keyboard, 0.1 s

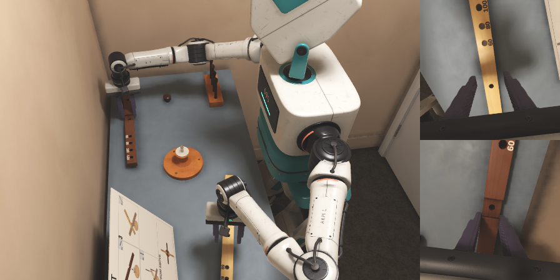R -339 1111 1132, 0 100 0, -98 0 -19, 36. L 51 1073 552, 0 100 0, -100 0 6, 56. Base. Camera 1143, 0 75 66, 100 0 0

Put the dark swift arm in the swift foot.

R> d15 r9 s14 x13
